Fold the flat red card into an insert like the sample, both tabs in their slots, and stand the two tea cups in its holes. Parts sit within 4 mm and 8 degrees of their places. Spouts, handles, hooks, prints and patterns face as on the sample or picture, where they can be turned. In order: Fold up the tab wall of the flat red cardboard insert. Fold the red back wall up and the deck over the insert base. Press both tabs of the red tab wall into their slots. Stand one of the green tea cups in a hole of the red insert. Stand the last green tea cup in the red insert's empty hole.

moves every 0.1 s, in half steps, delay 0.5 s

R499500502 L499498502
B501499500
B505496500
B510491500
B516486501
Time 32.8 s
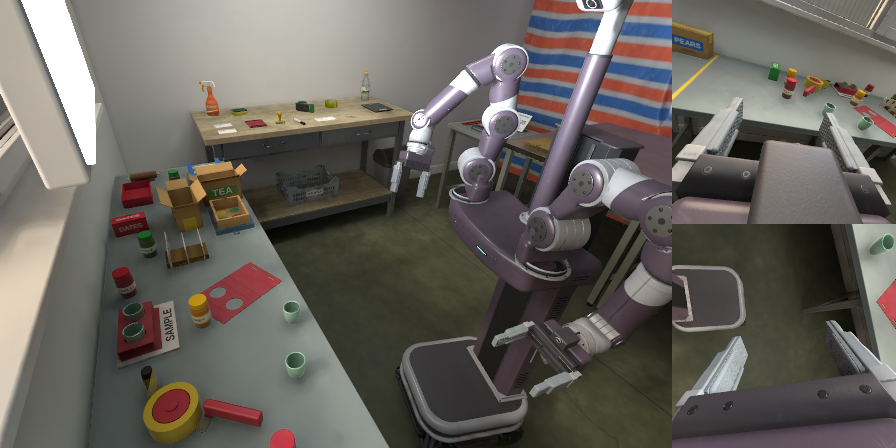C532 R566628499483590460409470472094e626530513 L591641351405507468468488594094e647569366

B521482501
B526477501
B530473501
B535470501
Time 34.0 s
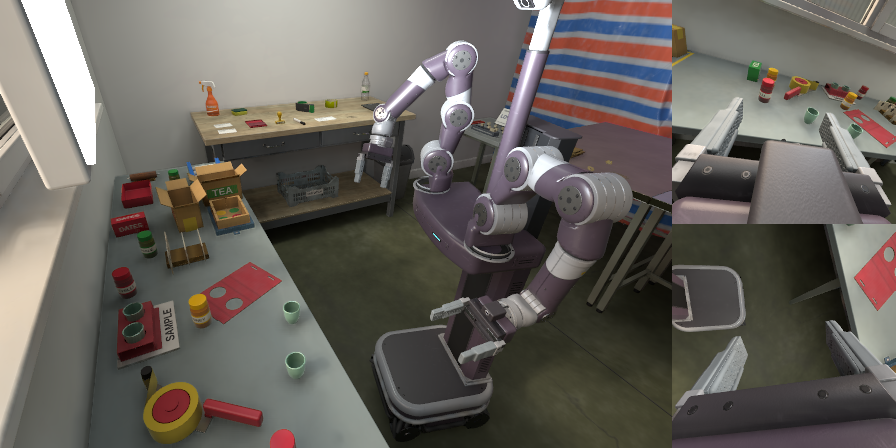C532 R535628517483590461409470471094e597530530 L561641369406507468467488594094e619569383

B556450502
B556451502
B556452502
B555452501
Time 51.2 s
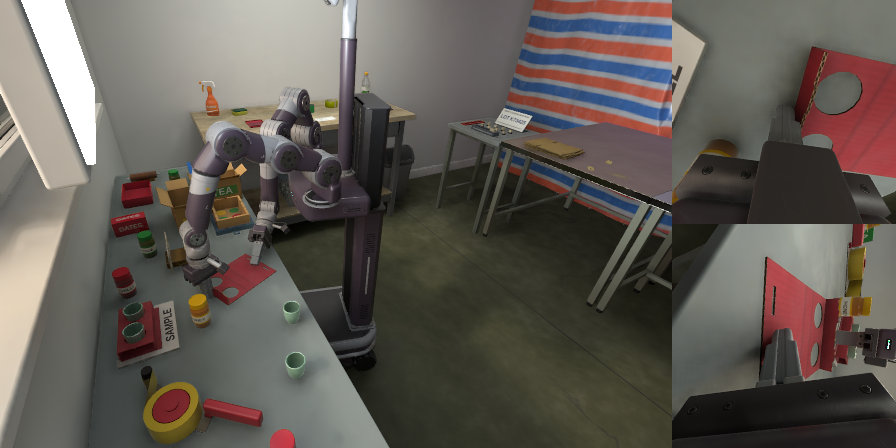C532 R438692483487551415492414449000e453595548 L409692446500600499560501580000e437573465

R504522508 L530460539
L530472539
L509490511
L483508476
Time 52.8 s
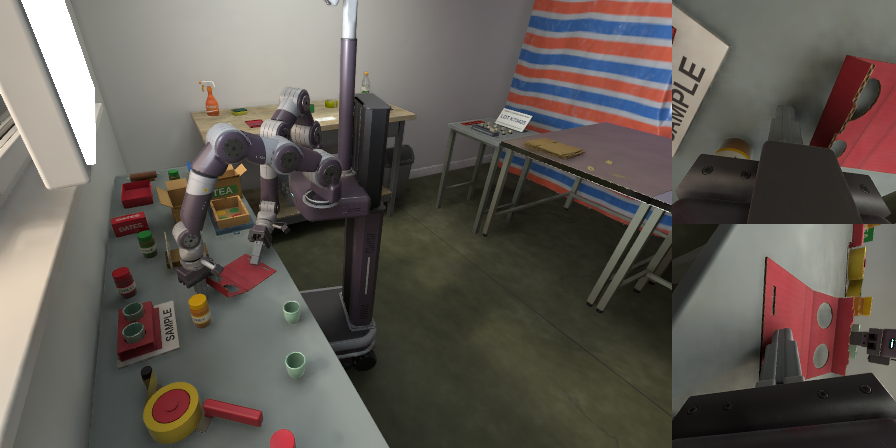C532 R438691483487551415492414449000e453595548 L407691443500600500560500580000e436575463

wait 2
R504508508 L503500503
R504496508 L506502506
R510496509 L509502511
R513502511 L510502514
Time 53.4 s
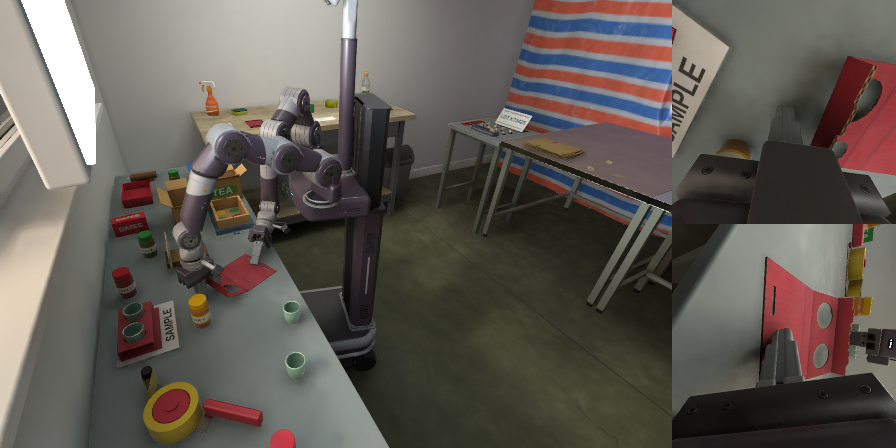C532 R438691483487551415492414449000e453595548 L406692442500600499560500580000e436575463

R512516510 L512500514
R506528506 L511502512
R505530506 L508502509
R505526506504500499500 L508500509
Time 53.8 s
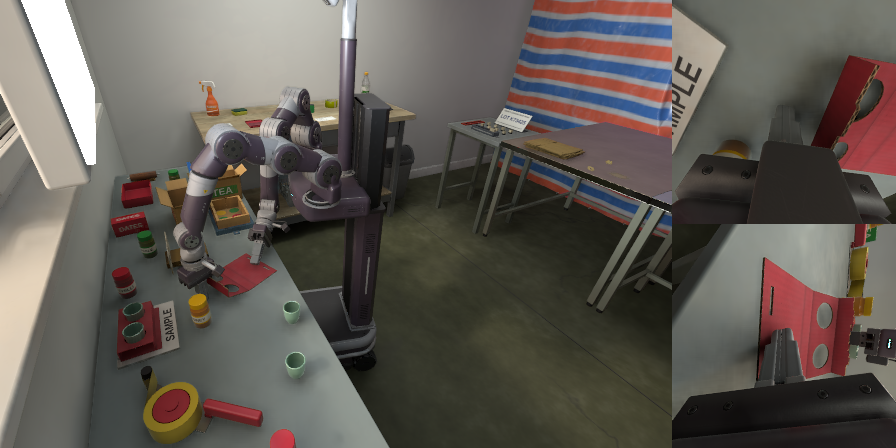C532 R438691484487553416491415447000e453594549 L407692443500600500560500580000e436575463

L507486511
L508474513
L512466516
L515466519
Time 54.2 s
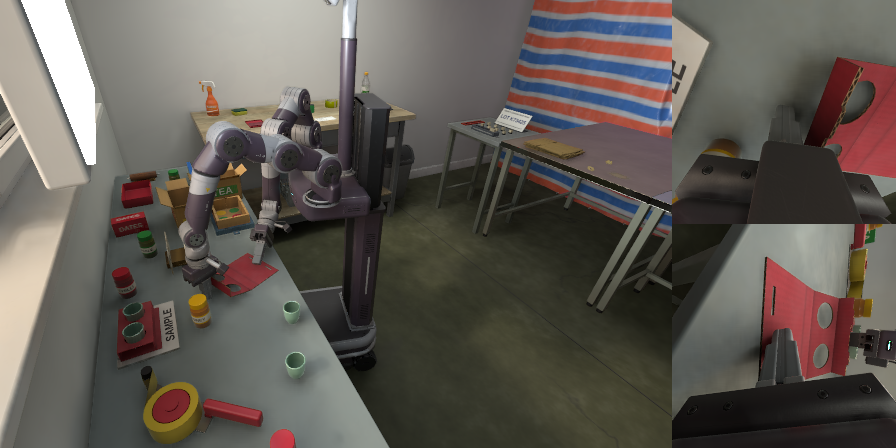C532 R439691484487551415492414449000e454595548 L409693446500600499560501580000e436574464

L518470522
L523478528
L528496536
L536520547503500499500
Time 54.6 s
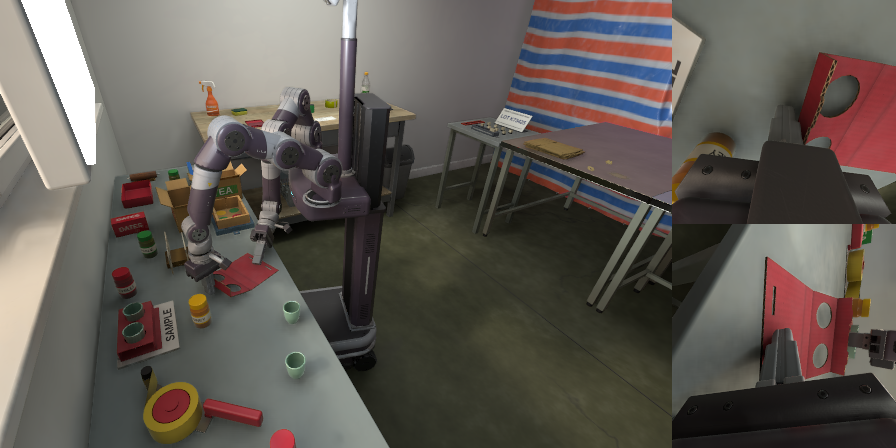C532 R439692484487551415492414450000e454595548 L411688449500600499560501580000e438569466

L542550553
R499528497 L545570556
R494502492500500500500 L494494492501500498500
R492504487500500500500 L472478474496500505500
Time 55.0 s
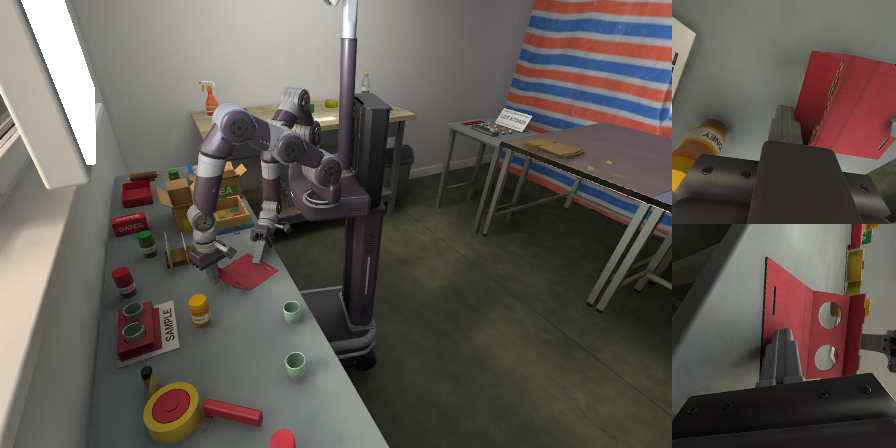C532 R439692484487551415492414450000e454595548 L414683453499600498560502580000e440564469

hold
hold
L501496503500500500500
hold
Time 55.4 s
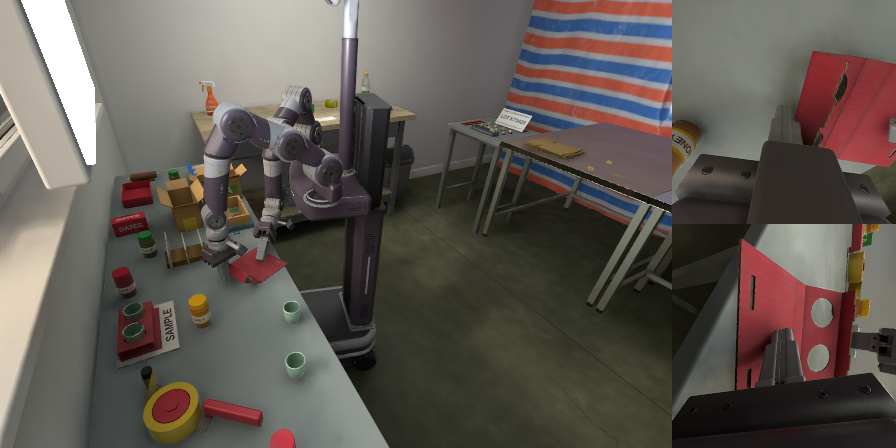C532 R441691487487551415492414450000e454594549 L418685458499600497561503579000e440563471

hold
R501510503504500501500 L493500487505498497500
R499514502508500501500 L484500476508498494500
R492514493 L474500464
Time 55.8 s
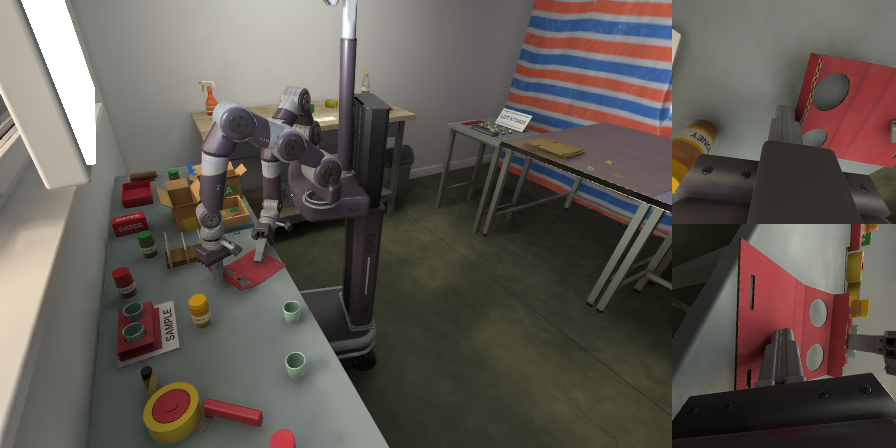C532 R440691486487551415492414450000e454594549 L416684456497600496560505579000e440562472

R480514483 L464504455503500499500
R467512471 L462508454
R461512465 L465510459
R463514465 L476512469
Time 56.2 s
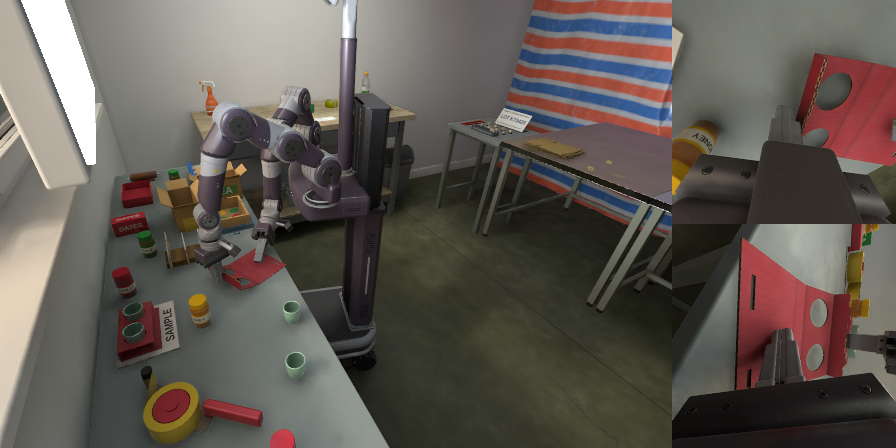C532 R440691486487552415492414449000e454594549 L414684453499600499560501580000e440564469

R470512476 L485514481
R481502488 L494512492
R494494498504502501500 L497510497
R515490517
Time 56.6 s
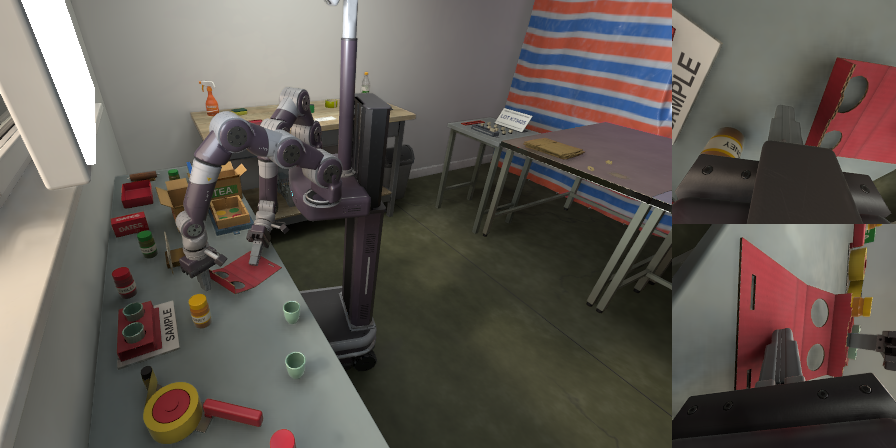C532 R435691480488552416492415448000e451595548 L407686444500600501560499580000e438570465

R532490531
R533494534 L503496505
R523500526
R512502514
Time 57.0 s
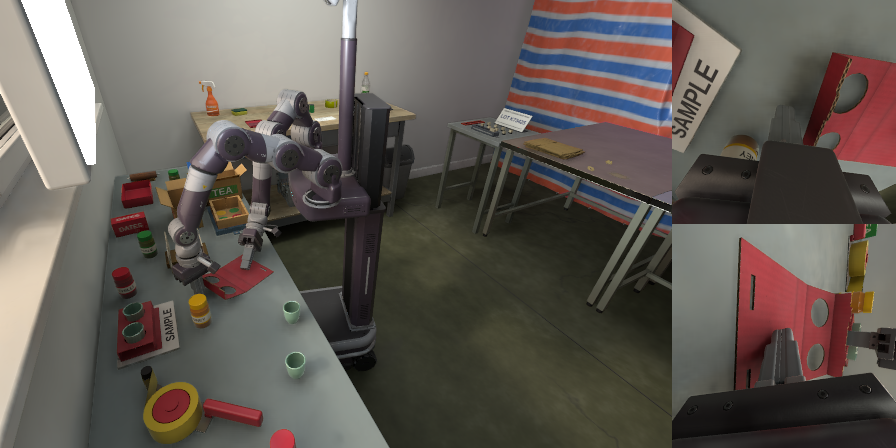C532 R431691477487553416492415447000e450595547 L405689441500600501560499580000e437574463

hold
hold
hold
hold
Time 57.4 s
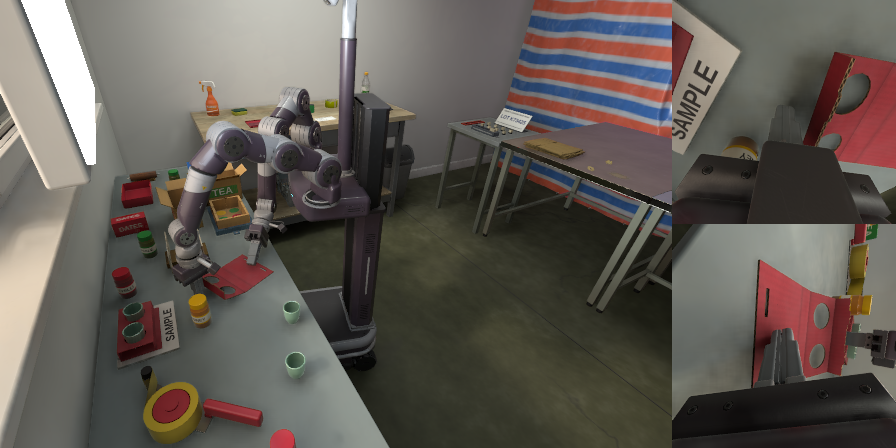C532 R436690482487554417492416447000e452592548 L405689442500600501560500580000e437574464

hold
L503498503
hold
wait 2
R503504505498498499500 L509502511498498499500
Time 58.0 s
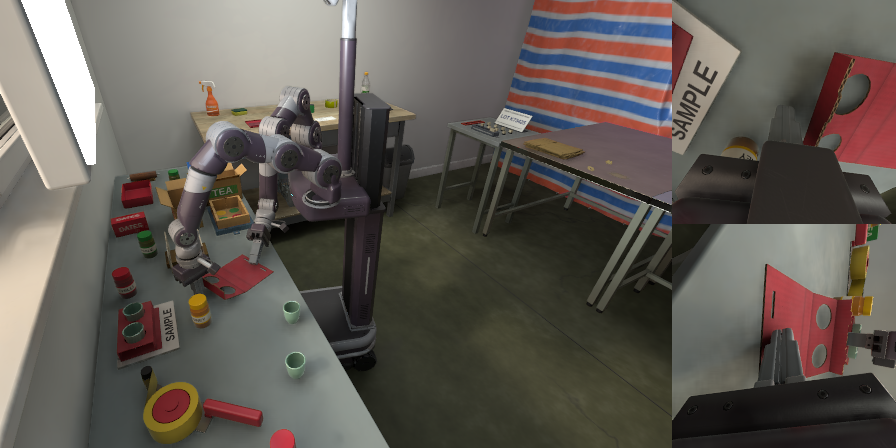C532 R437690483487554417492416447000e453592548 L405689442500600501560500580000e437574464

R505512506 L517508520
R505516506 L518506522
R505522506 L515500519
L515482519
L517466524
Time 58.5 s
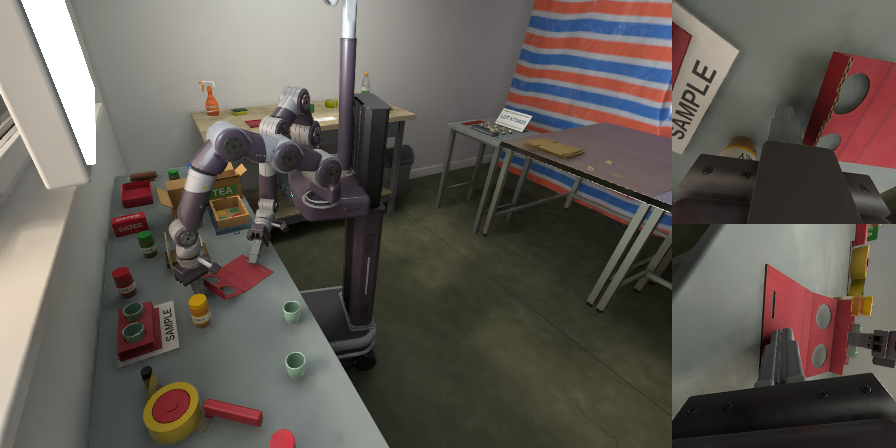C532 R437690483487553416492415447000e453593548 L406689442500600500559500580000e437573464

L522456530
L526458536
R503520503 L531466541
L534474546
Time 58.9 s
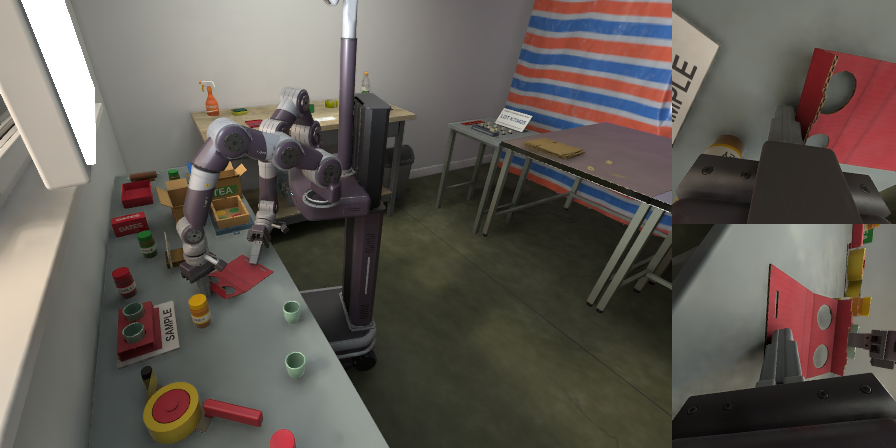C532 R437691483487551415493414450000e452595548 L409688446499600499559501581000e438571466

L534484546
L526492536
L499500497
L468508456
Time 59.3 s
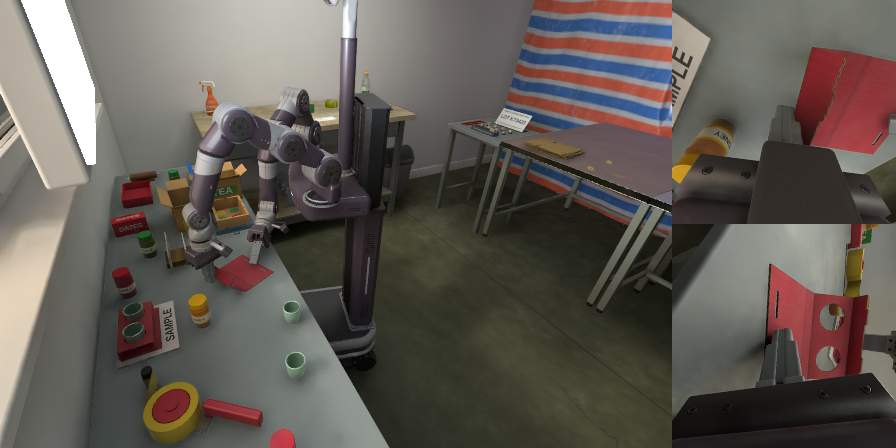C532 R437691483487551415493414450000e452595548 L412680451499600499559501580000e441563469

L453524435
L455540437
L468554454
L481556473
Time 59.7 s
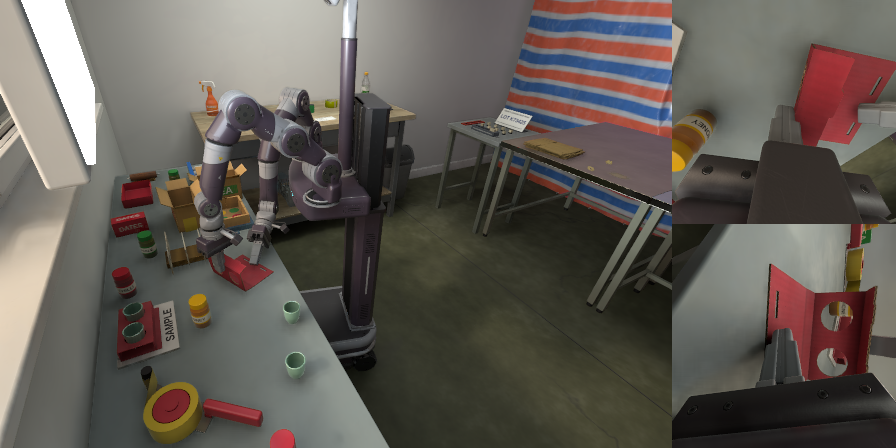C532 R437691483487550415493414450000e452595548 L417677458500600499559501581000e444557474

L491538489
hold
hold
hold
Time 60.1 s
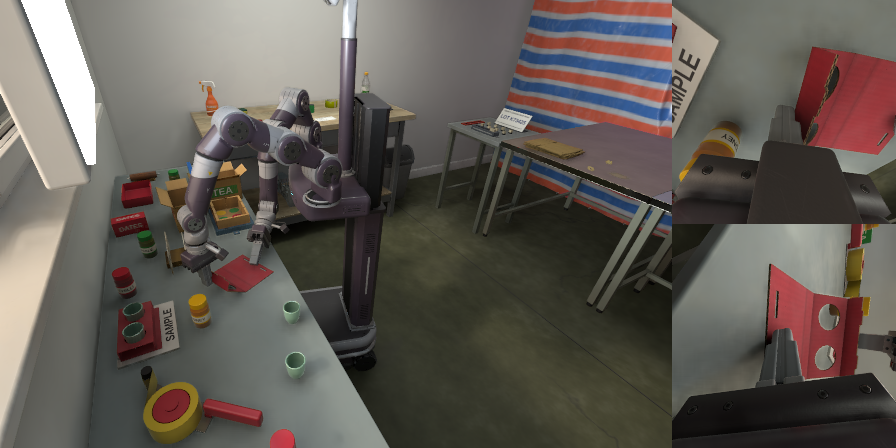C532 R437691483487551415493414450000e452595548 L408685446501600500559499581000e439569466

hold
hold
L501500498
L499500497
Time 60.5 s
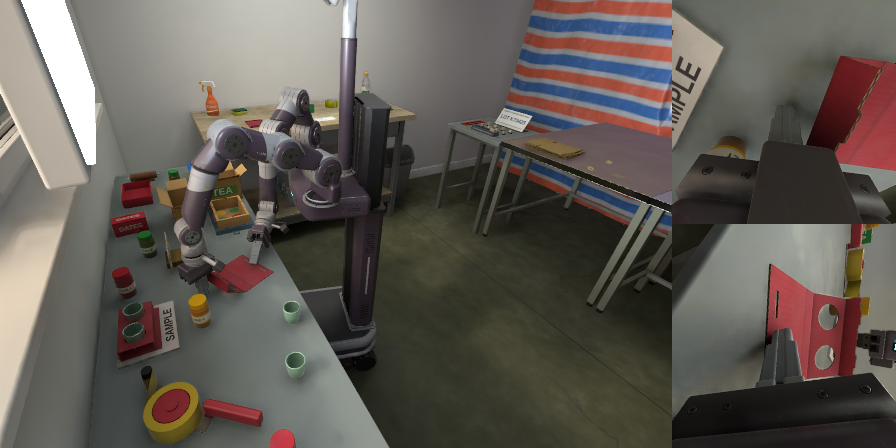C532 R437691483487551415493414450000e452595548 L407690445500600500559500581000e437573464

L499500497
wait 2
R503522503 L508504509
L517504520
L522486530
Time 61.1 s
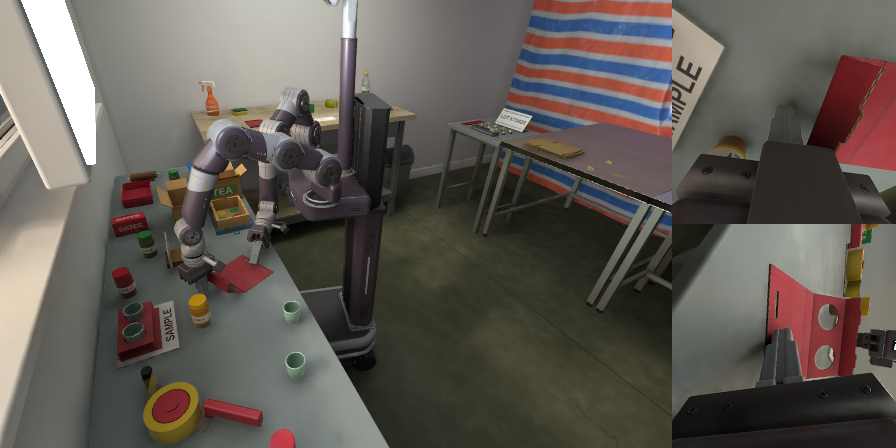C532 R437691483487551415493414450000e452595548 L407690444500600500559500581000e437573464

L523466533
L525470535
L523484533501498498500
L524500531
L524512531
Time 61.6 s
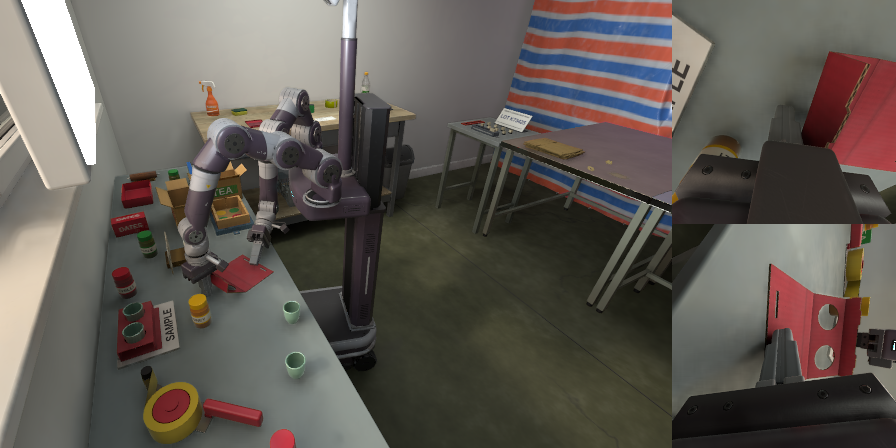C532 R437691483487550415493414450000e452595548 L409690447500600500559500581000e437573465

L523532533
L522542530
L518520522
L514488517
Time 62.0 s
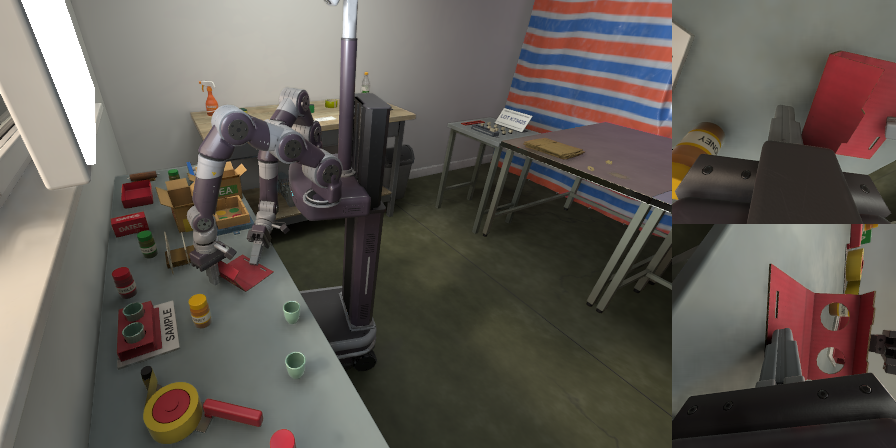C532 R437691483487550415493414450000e452595548 L415685454500600499559500581000e440565470

L515470519
L517464524
L523470533
L525478535
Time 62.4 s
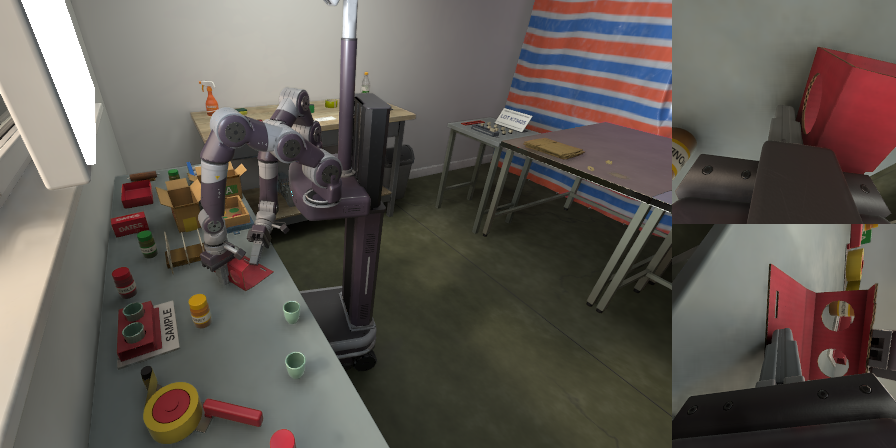C532 R437691483487550415493414450000e452595548 L419691460500600500559500581000e437567471

L526486536
L526488536
R503518503 L528478538
R503516503 L528468538
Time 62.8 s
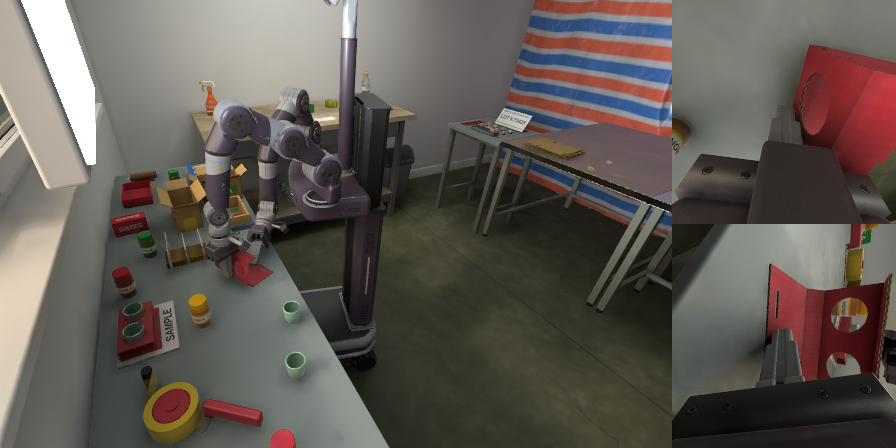C532 R437691483487551415493414450000e452595548 L422685464500600499559501581000e440562474

L519476525
L507490511
R503516505
hold
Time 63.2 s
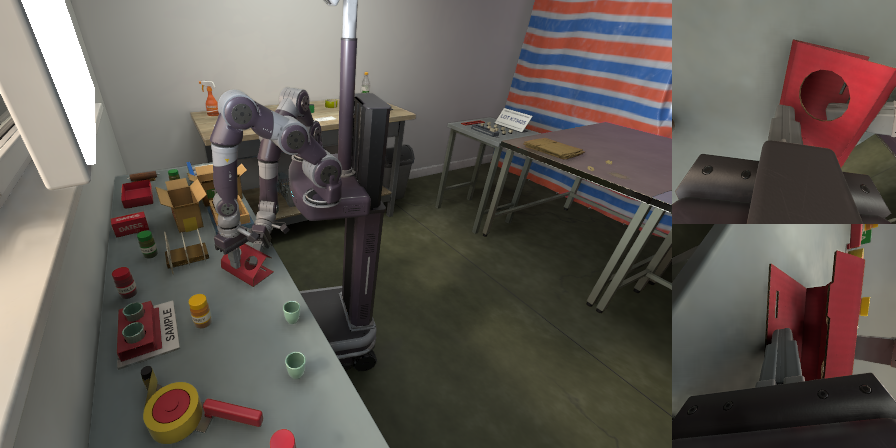C532 R437691483487550415493414450000e452595548 L427682471500600499559501581000e442558478

hold
R503514505
R505506506 L500502500
R506496508 L498504499
